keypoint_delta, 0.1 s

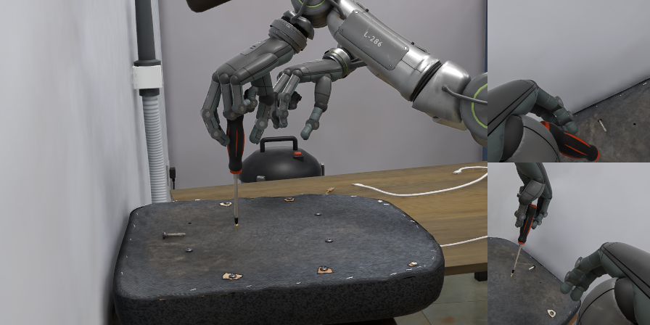R 84 298 1537, -33 87 -37, -78 -47 -42, 44, tips 18 24 148, 28 86 149, 8 86 149, -12 48 79, -26 47 71. L -19 260 1287, -8 100 -2, 96 8 26, 35, tips 17 -29 148, 28 -82 149, 7 -82 149, -12 -49 72, -26 -47 65. Camera 672, -1 23 97, 100 4 0

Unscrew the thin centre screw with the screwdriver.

R500500500503503502496498498t500500500m500501499r500500499l500500500 L489496500493500481501501532t500500500i500500500m500499500r500499504l501501504
